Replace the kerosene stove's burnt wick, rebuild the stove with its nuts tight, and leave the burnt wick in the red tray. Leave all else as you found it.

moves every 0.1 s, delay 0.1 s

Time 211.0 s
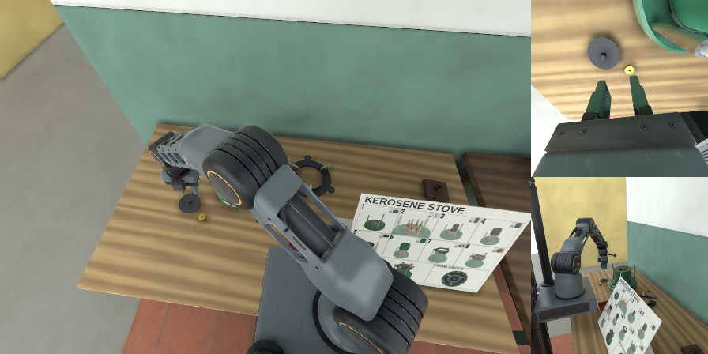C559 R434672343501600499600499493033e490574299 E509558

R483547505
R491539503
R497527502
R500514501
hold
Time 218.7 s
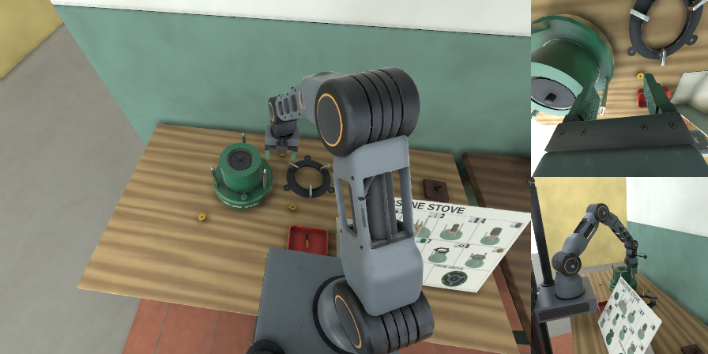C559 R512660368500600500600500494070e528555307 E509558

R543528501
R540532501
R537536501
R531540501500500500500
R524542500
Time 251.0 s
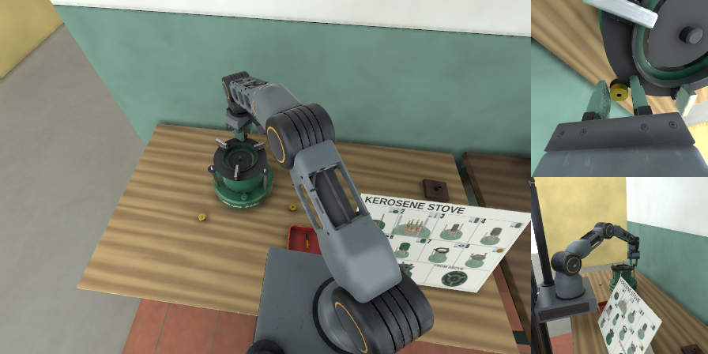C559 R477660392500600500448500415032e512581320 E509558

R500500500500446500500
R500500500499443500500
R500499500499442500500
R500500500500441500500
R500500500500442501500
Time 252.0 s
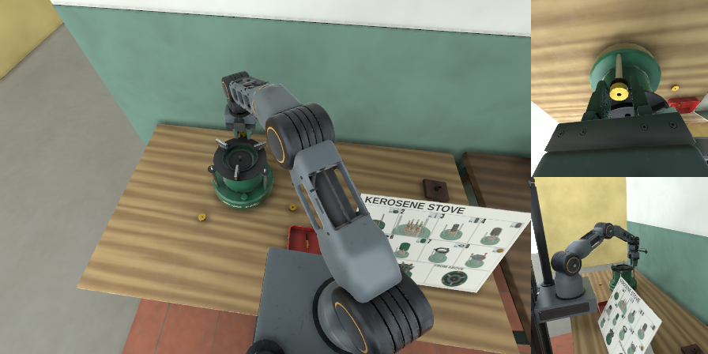C559 R477660392500600500600500503032e512581320 E509558

R500500500499441500500
R500500500499442500500
R500500500500442501500
R500500500500442501500
R500500500500442500500
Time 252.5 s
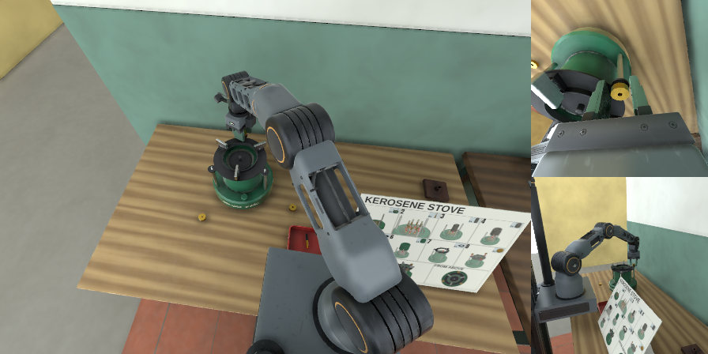C559 R477660392500600500541500591032e512581320 E509558

R500500500500442500500
R500500500499442500500
R501500500499442500500
R500500500500442500500
R500500500500442500500
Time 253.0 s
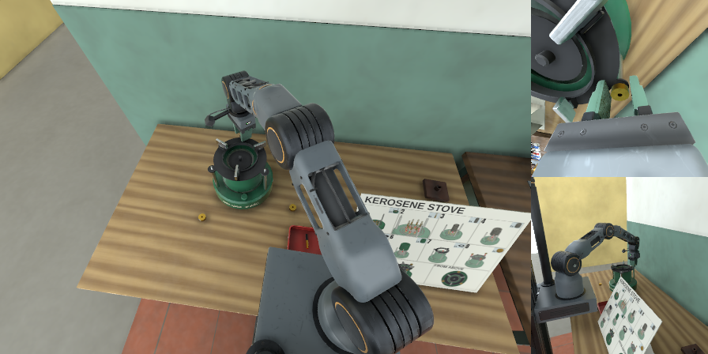C559 R477660392500600500437500577032e512582320 E509558

R500500500500443500500
R500500500500450501500
R500499500499459501468
R501500500500476500500
hold
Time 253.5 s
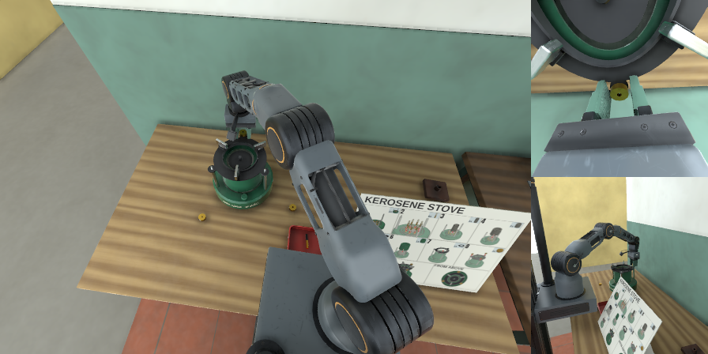C559 R477660392500600500400500497032e512581320 E509558

hold
hold
hold
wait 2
R500499500500517500500
R500499500500535500500
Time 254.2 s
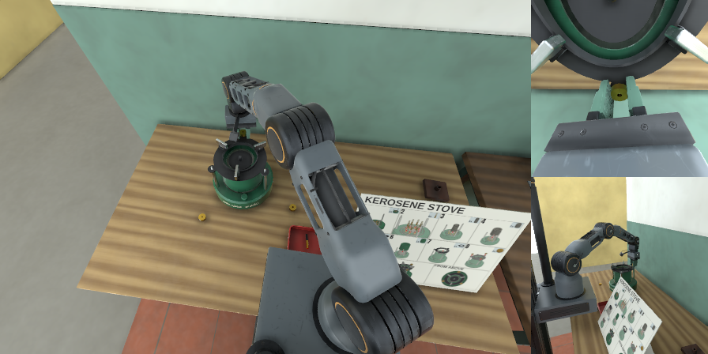C559 R477660392500600500400500494023e512581320 E509558

R500499500500547500500
R500500500500554500500
R500500500500557500500
R501500500500558499500
R501500499500558499500
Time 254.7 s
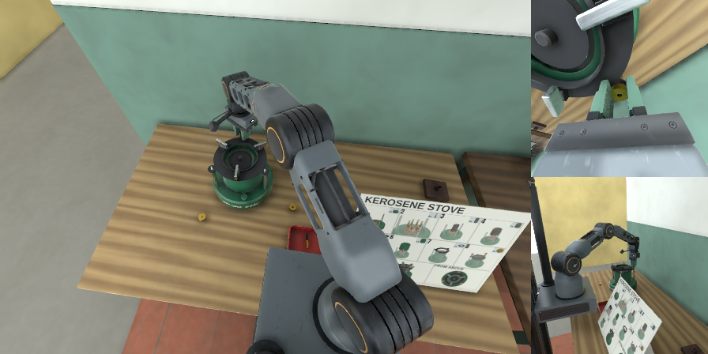C559 R477660392500600500433500574023e512581320 E509558

R501500499500559499500
R501500499500559499500
R501500499500558499500
R501500499500558499500
R501500499500558499500
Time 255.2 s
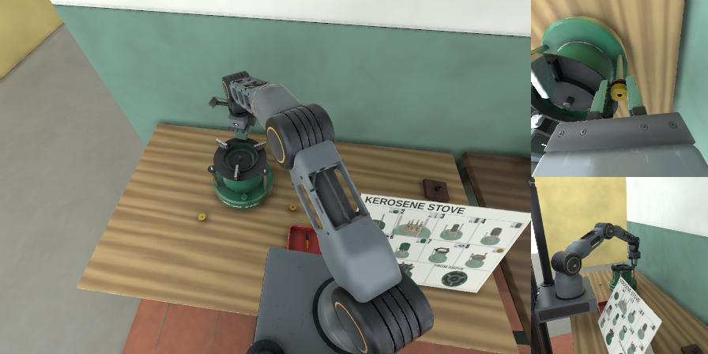C559 R477660392499600500537500593023e512581320 E509558

R501500499500558499500
R501500499500558499500
R501500499500558499500
R501500499500558499500
R500500499500559499500
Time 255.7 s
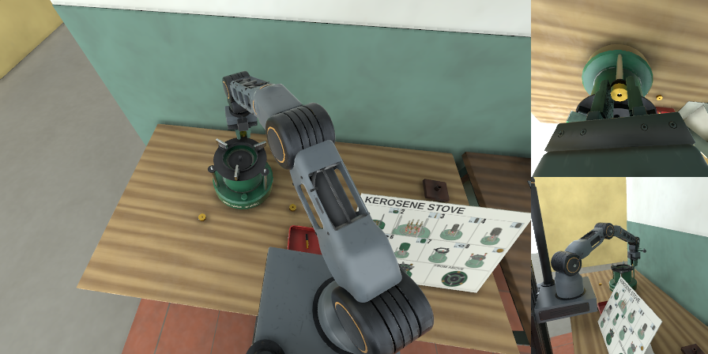C559 R477660392499600500600501508023e512581320 E509558

R500500499500559499500
R500500499500558499500
R500500499500558499500
R500500499499558499500
R500500499499558499500
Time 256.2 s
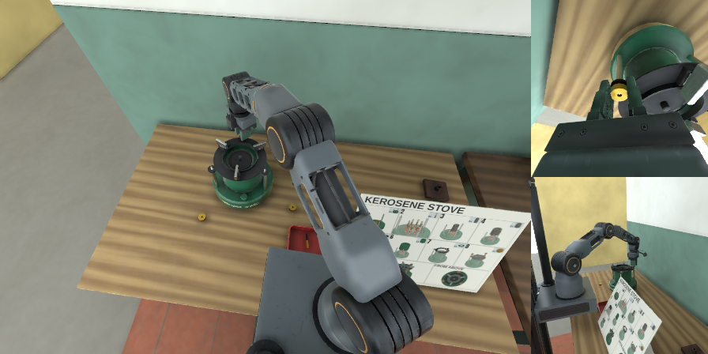C559 R477660392499600501551501414023e512581320 E509558

R500500499500558499500
R500500499500557499500
R500500499500550500500
R500500499500541500510
R500500499500524500509
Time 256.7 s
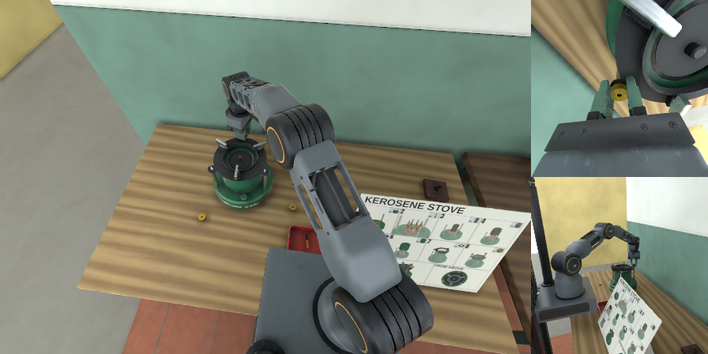C559 R477660392500600500444500417023e512581320 E509558

hold
R500499500
hold
hold
hold
R500500500500483500500
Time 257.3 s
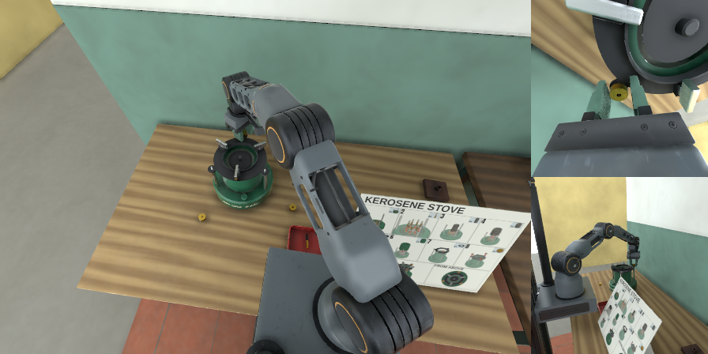C559 R477660391500600500433500425032e512581320 E509558

R500500500500465500500
R500500500500453500500
R500500500500446500500
R500500500499443500500
R500500500499442500500
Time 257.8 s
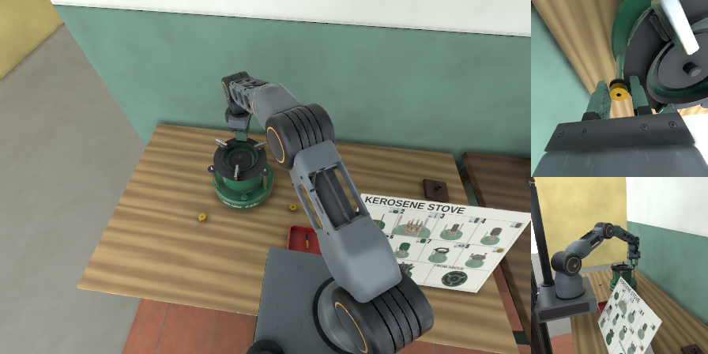C559 R477660391500600500494500400032e512581320 E509558

R500500500500441501500
R501500500500442501500
R501500500500442500500
R500500500499442500500
R500499500499442500500
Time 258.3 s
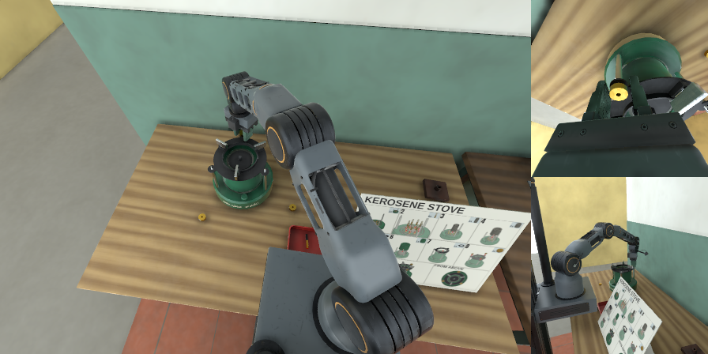C559 R477660392500600500587500450032e512581320 E509558

R500500500500442500500
R500500500500442500500
R500500500499442500500
R500500500499442500500
R500500500500442501500
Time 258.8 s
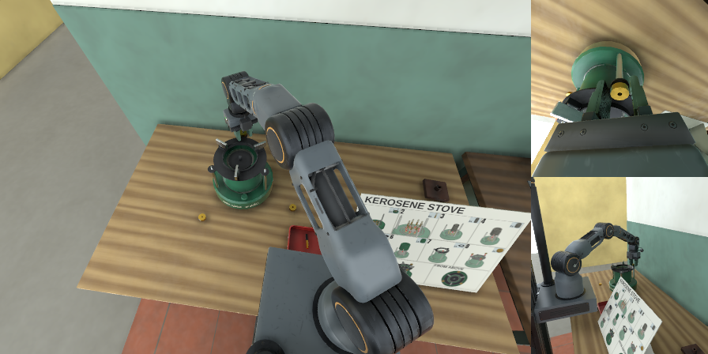C559 R477660392500600500583500556032e512582320 E509558

R500500500500441501500
R501500500500442500500
R500500500500442500500
R500499500499442500500
R500499500499442500500
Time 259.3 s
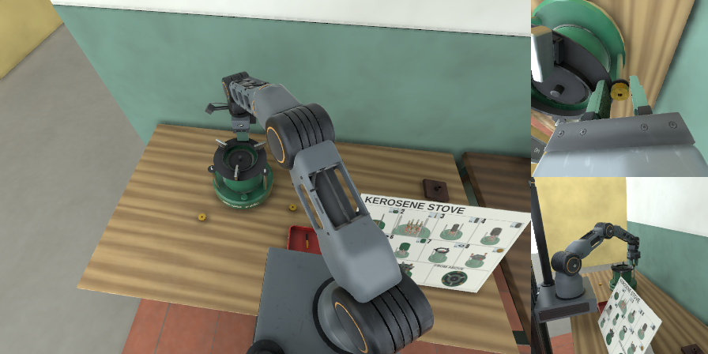C559 R477660392500600500487500599032e512581320 E509558

R500500500500442500500
R500500500500442501500
R500500500500443501500
R501500500500450500500
R500500500500460500468
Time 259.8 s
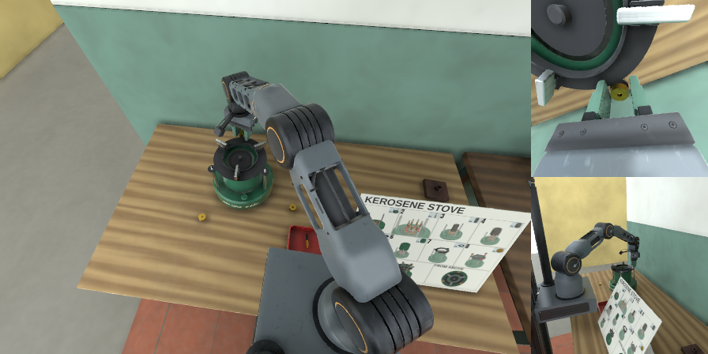C559 R477660392500600500405500533032e512581320 E509558

R500500500500476500500
hold
hold
hold
hold
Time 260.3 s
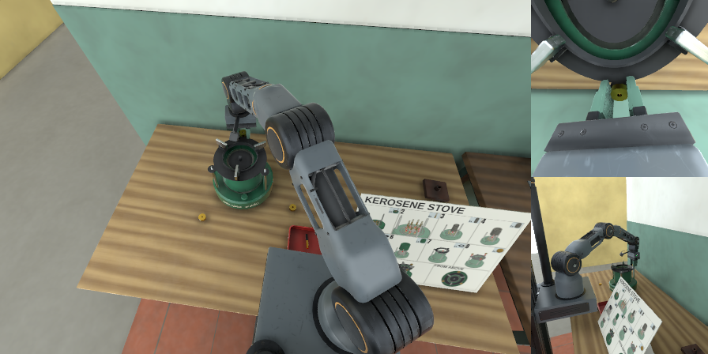C559 R477660392500600500400500494023e512581320 E509558

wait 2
R500500500500517500500
R500500500500535500500
R500500500500546500500
R500500500500554500500
R501500500500557500500
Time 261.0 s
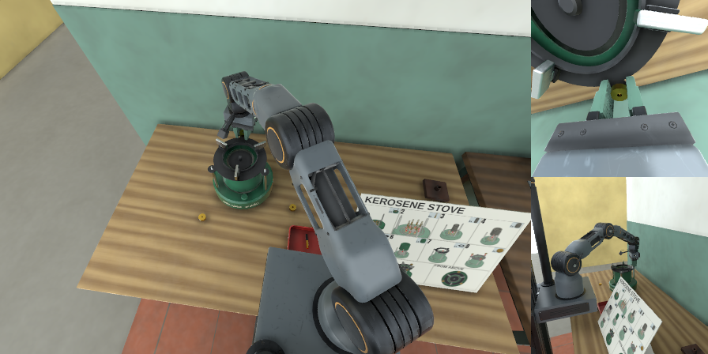C559 R477660392500600500408500538023e512582320 E509558

R501500500500558499500
R501500500500558499500
R501500499500557499500
R501500499500558499500
R501500499500558499500
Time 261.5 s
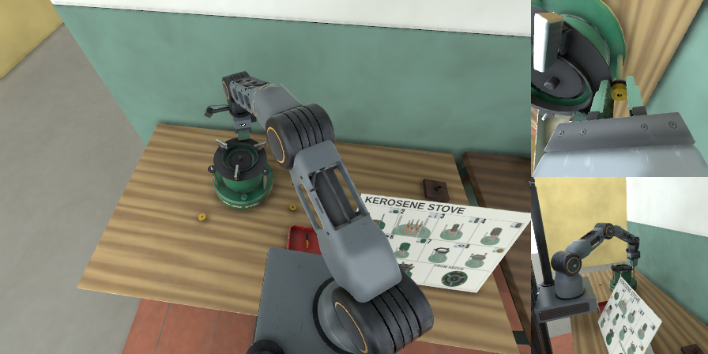C559 R477660392499600500492500600023e512582320 E509558

R501500499500558499500
R501500499500558499500
R501500499500558499500
R501500499500558499500
R501500499500557498500
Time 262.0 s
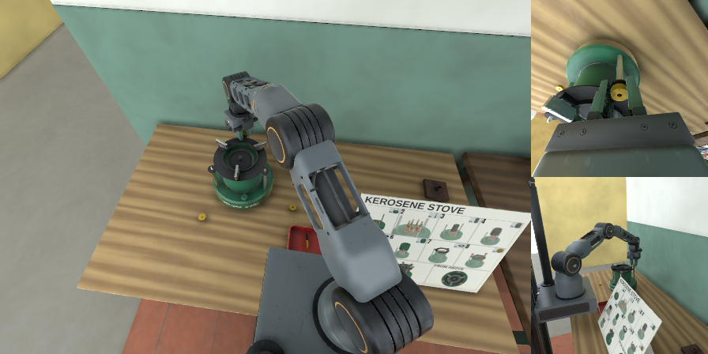C559 R477660392499600500586501551023e512581320 E509558

R501500498500557498500
R501500498500558499500
R500500498500557499500
R500500498500551499500
R500500499500541500500
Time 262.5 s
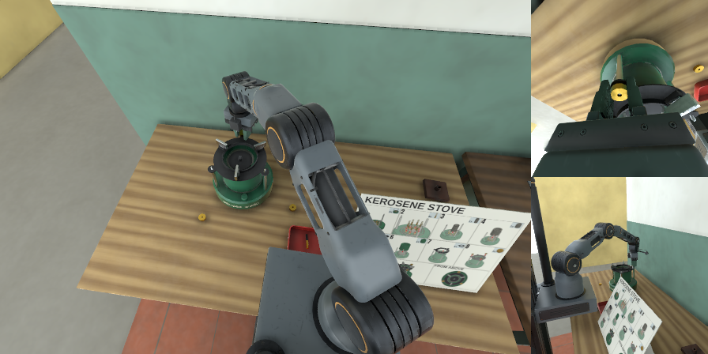C559 R477660392500600500580500441023e512581320 E509558

R500500499500525500500
hold
hold
hold
R501500499500502500516
hold
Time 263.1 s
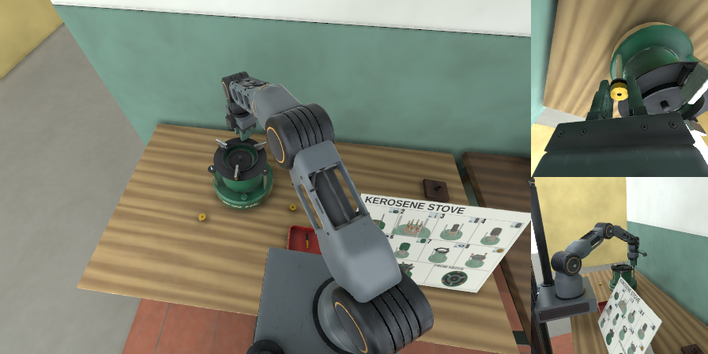C559 R477660392500600500560500420024e512581320 E509558

hold
hold
hold
hold
hold
hold
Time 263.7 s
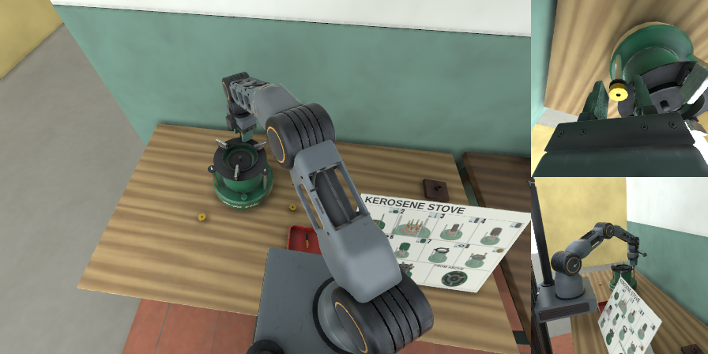C559 R477660391500600500559500419040e512581320 E509558

R500486501
R503473501500499500500
R515473501500495500500
R528483500499489500500
R541495499499480500500
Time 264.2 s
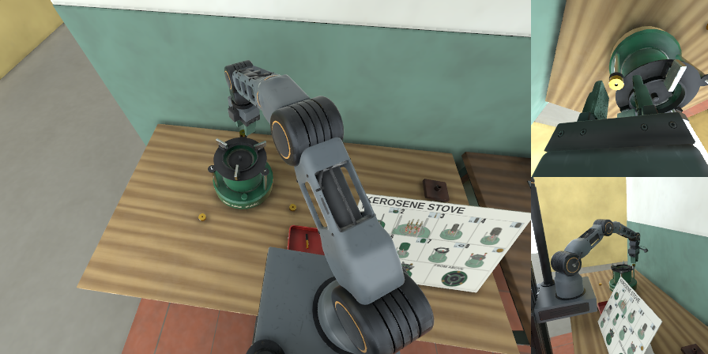C559 R482651392500600500563500423040e514576319 E509558

R550506497500473500500
R552514491500470500500
R549519486500469500500
R544524480500468500500
R539528474499468500500
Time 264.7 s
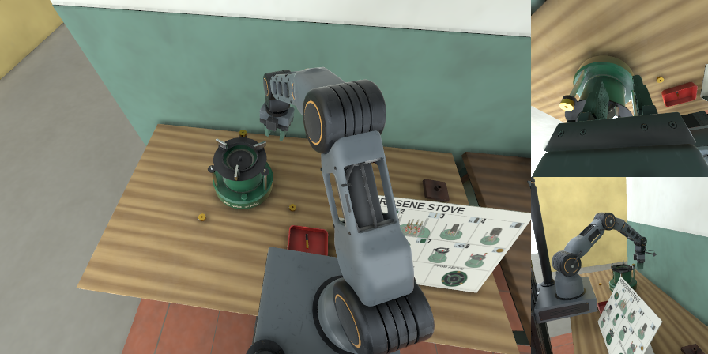C559 R508657387500600500594500466040e526566317 E509558

R532530468499469500500
R525531463500470500500
R518531459500474500500
R512531457500481500500
R506531456500490500500
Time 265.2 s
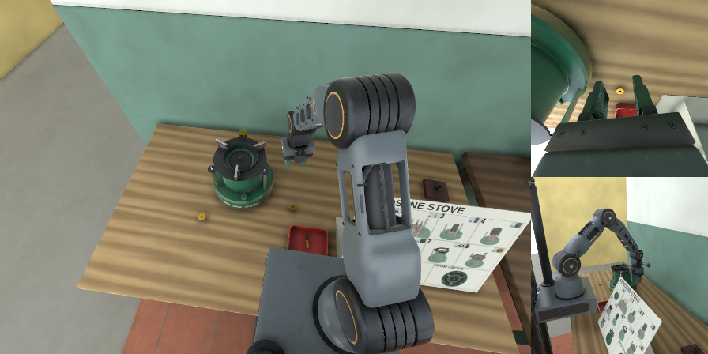C559 R522674368500600500598500519040e532561314 E509558

R501531455
R498532455
R496532459
R496527470
R497521482
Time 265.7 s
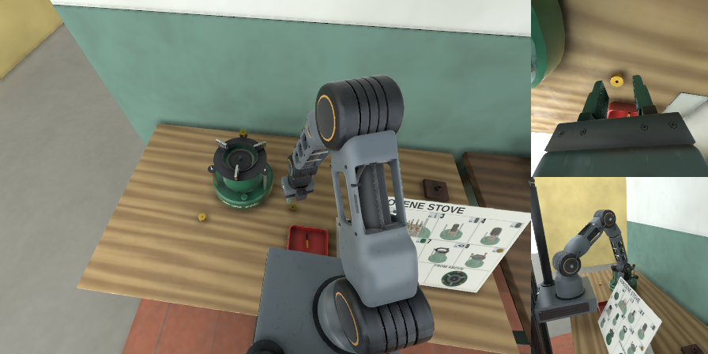C559 R522692344500600500597500524040e530563315 E509558

R499511491
R500503497
hold
hold
hold
R499509500
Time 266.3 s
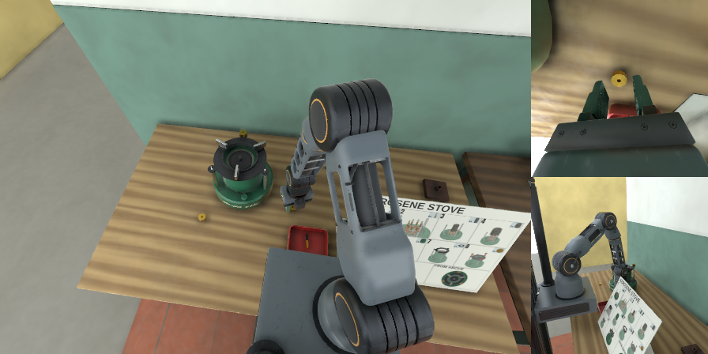C559 R522696341500600500597500524040e528566317 E509558

R499517501
R499517501
R500512500
R500506499
hold
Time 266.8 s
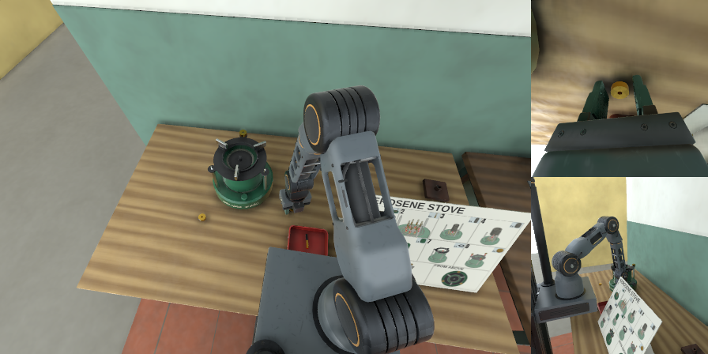C559 R521703341500600500597500524040e527572321 E509558

hold
R500500500500500500460
hold
hold
hold
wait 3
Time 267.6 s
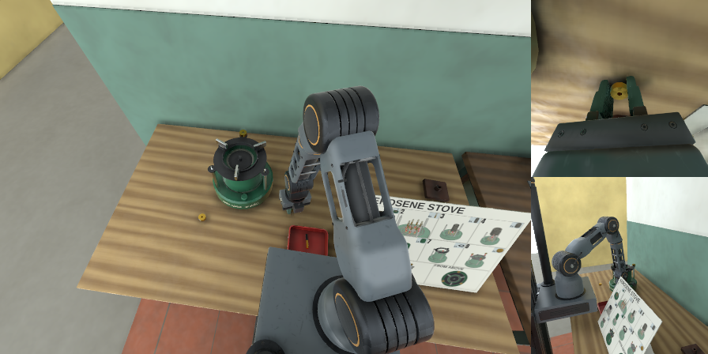C559 R521703341500600500597500524024e527572321 E509558

hold
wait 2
R500485500500495500500
R500469500500488500500
R499461501500473500500
R499461501499458500500
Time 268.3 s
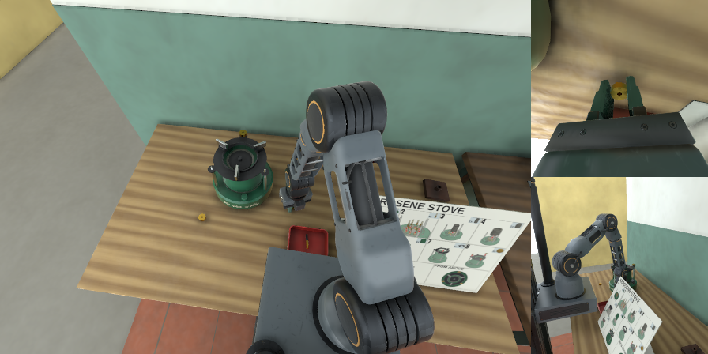C559 R521697341500600500595500532023e528566317 E509558

R498462502499451500500
R497463502500449500500
R495463503500448500500
R494464503500449500500
R492464504500449500500
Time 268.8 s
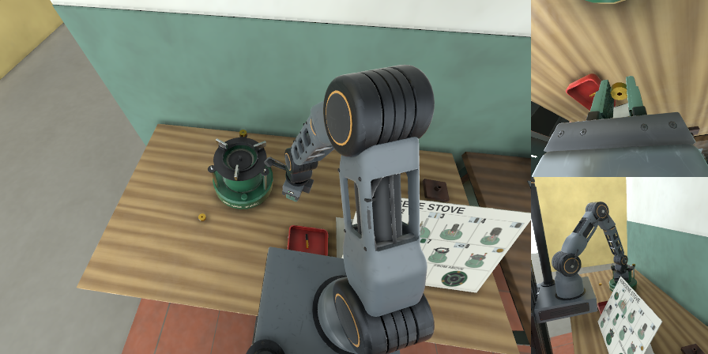C559 R519673342500600500524500597023e531549301 E509558

R490465505499449500500
R486467508499449500500
R482471510500449501500
R476477512500449501500
R472483514499449500500
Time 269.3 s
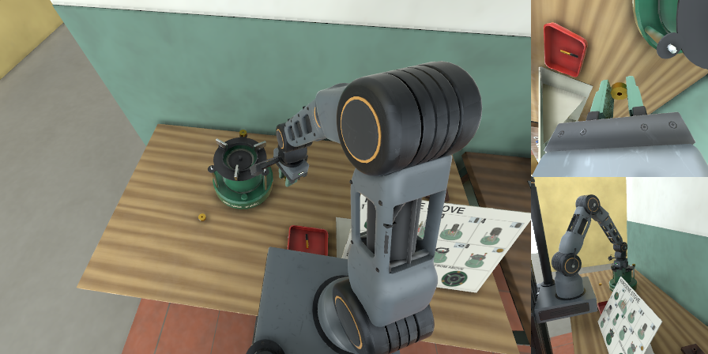C559 R512656346500600500433500574023e530544292 E509558

R469492516499449500500
R470499515500453501500
R477501512500464501500
R485501508500477501500
R493500503500488500500
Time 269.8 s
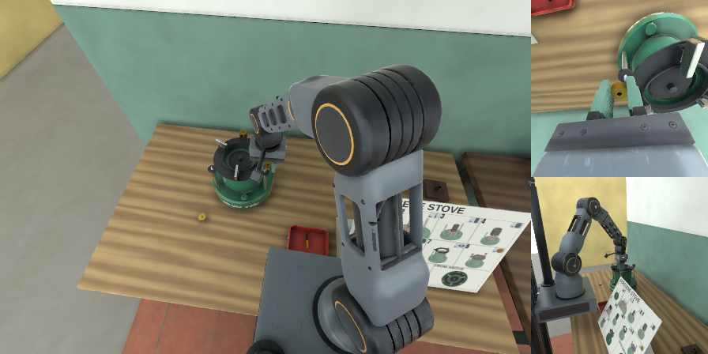C559 R497653353500600499400500501023e524548296 E509558

hold
R500500500
hold
hold
hold
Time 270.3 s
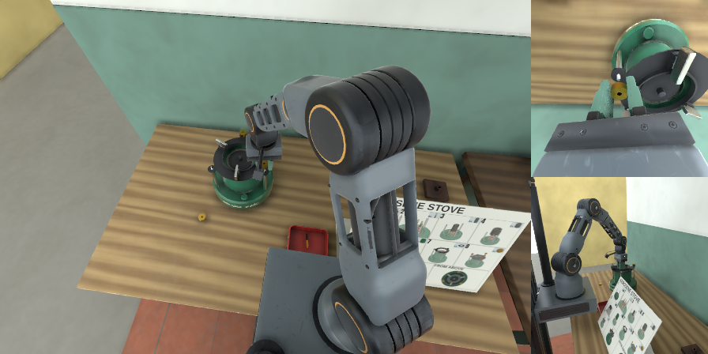C559 R496653354501600500400500494023e523548296 E509558

hold
hold
R501508500
R502516500
R502516500500500501500
R501512500
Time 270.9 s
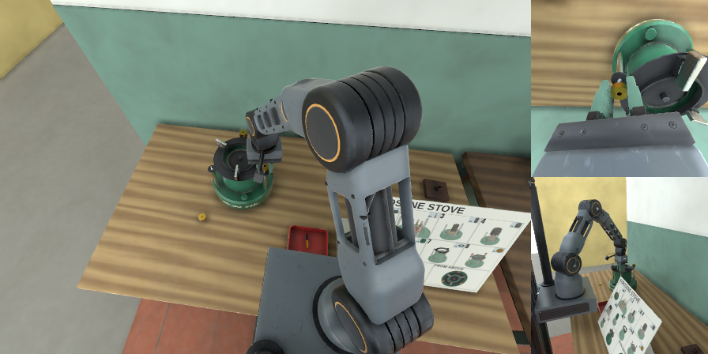C559 R496657354500600500400500495023e523549298 E509558

R501507499
hold
hold
hold
R500502500500517499500
R500502500500535499500
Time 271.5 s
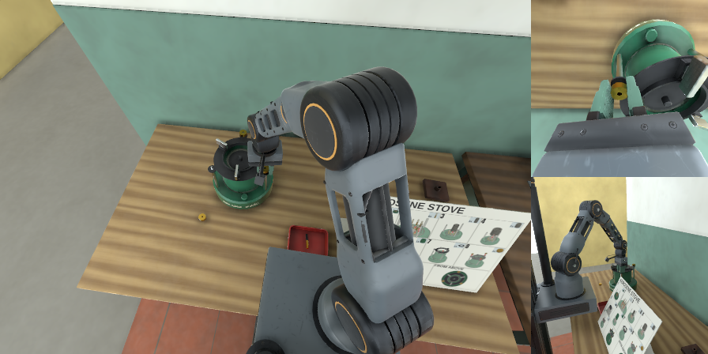C559 R496659354499600500400499495023e522550300 E509558

R501502500500547499500
R501502500500555499500
R501502500500559499500
R501502500500559499500
R501502500500559499500
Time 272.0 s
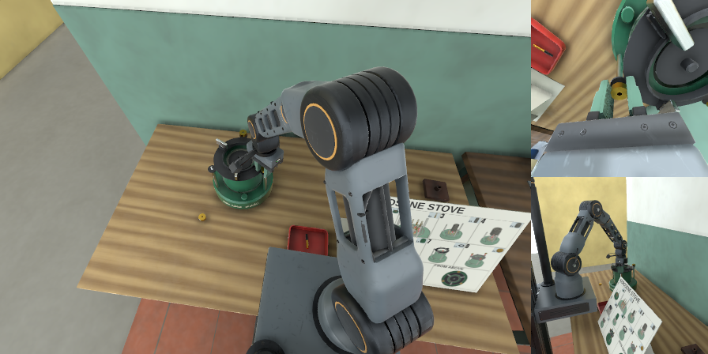C559 R496659354499600500433499574023e522550300 E509558

R501502500500559499500
R501501500500559499500
R501501500499558499500
R501501500499559499500
R501501500499559499500
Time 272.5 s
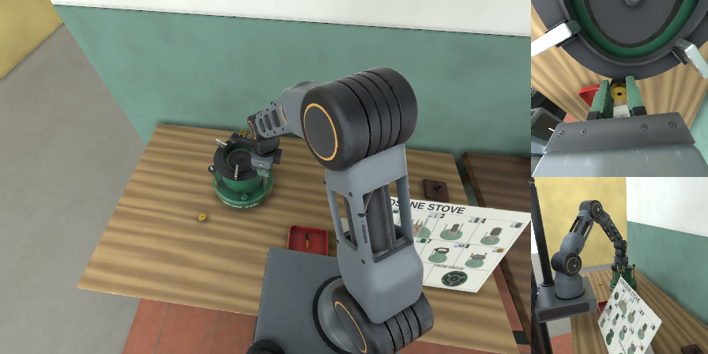C559 R496659354499600501536500593023e522550300 E509558

R501501500499559499500
R501501500500559499500
R501501500500559499500
R501501500500559499500
R501501500500559499500
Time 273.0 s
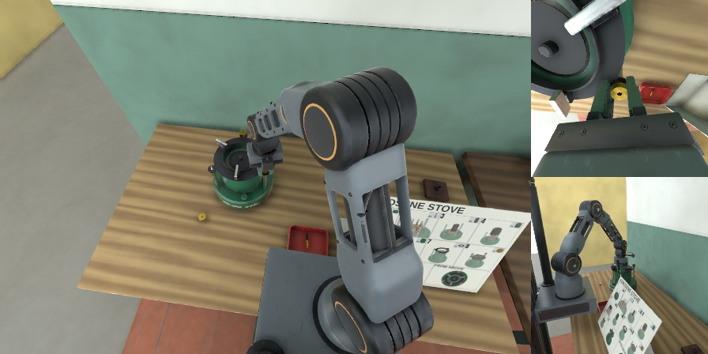C559 R496659354500600500600500508023e522550300 E509558

R501501500500559499500
R501501500500559499500
R500501500500558499500
R500501500500558499500
R500501500500559499500
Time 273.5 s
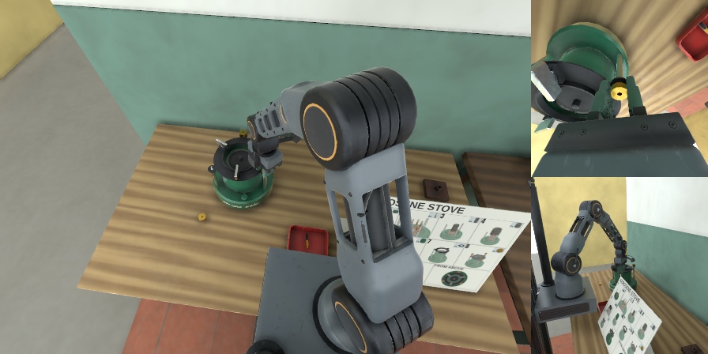C559 R496659354500600500552501414023e522551300 E509558

R500501500500559500500
R501501500500558500500
R501501500500551499500
R500501500500541499510
R500501500500524500509
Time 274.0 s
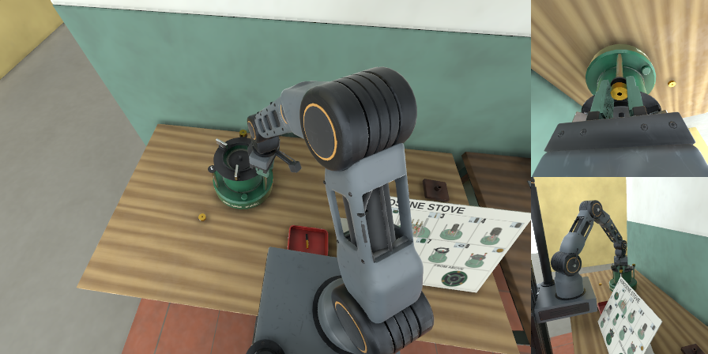C559 R496659354500600500450500413023e522551300 E509558

hold
hold
hold
hold
hold
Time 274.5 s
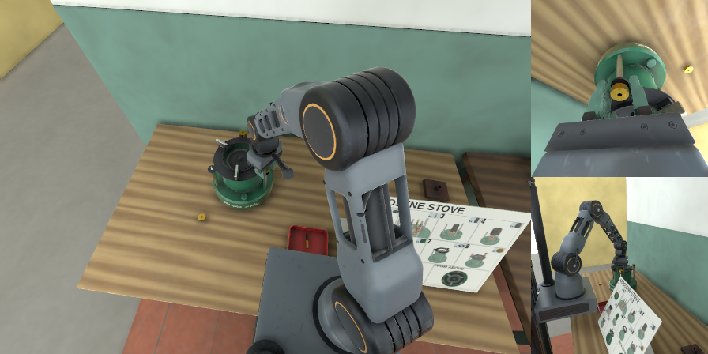C559 R496660354500600500433500425032e522551300 E509558

hold
R500500500500484500500
R500500500500466500500
R500500500499453500500
R501500500499446500500
R501500500500443500500
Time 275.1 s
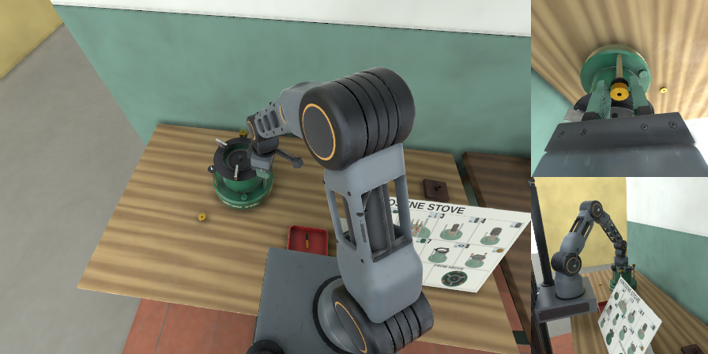C559 R496660354500600500483500402032e522551300 E509558

R500500500500442501500
R500499500500441501500
R500500500500441500500
R500500500500442500500
R500500500499442500500
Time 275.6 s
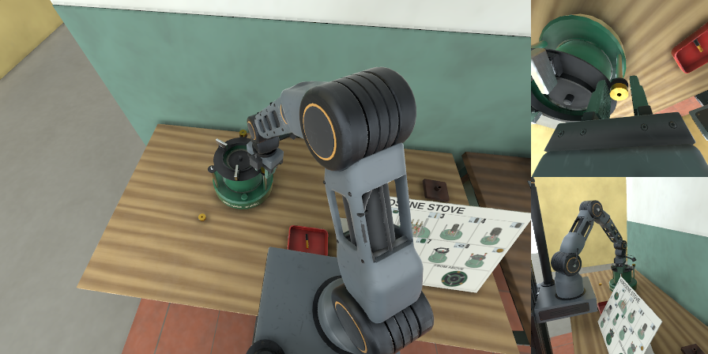C559 R496660354500600500581500441032e522551300 E509558

R500499500499442500500
R500500500500442500500
R500500500500442501500
R500500500500442500500
R501500500500442500500
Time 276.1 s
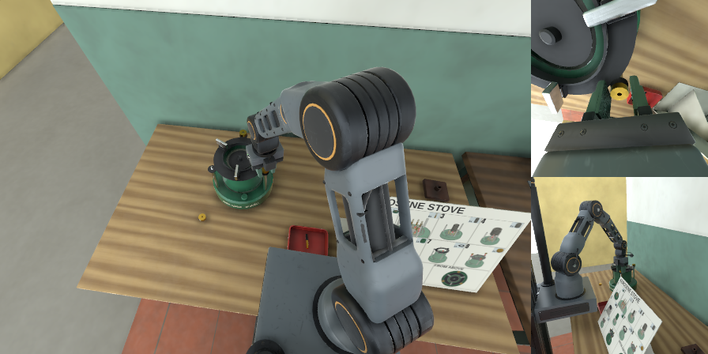C559 R496659354500600500589500546032e522551300 E509558

R500500500499442500500
R500499500499442500500
R500499500500442500500
R500500500500442501500
R500500500500441501500
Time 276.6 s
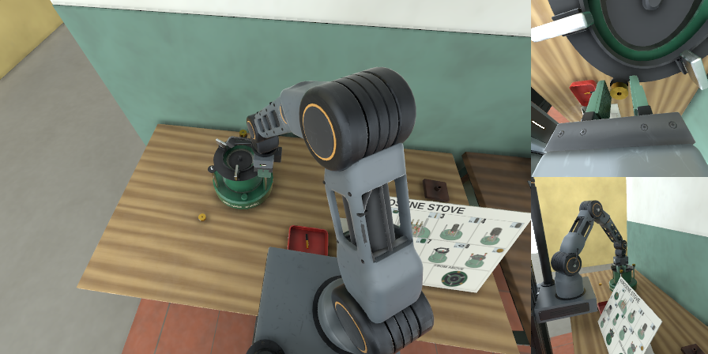C559 R496659354500600500498500600032e522551300 E509558

R500500500500442500500
R500500500500442500500
R500500500500442500500
R501500500500443500500
R500500500499450500500
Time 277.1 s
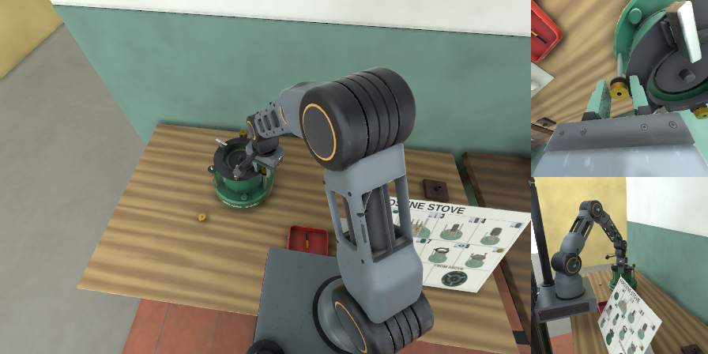C559 R496659354500600500410500543032e522551300 E509558

R500499500499459500468
R500500500500477501500
R500500500500493501500
R500500500500499500500
hold
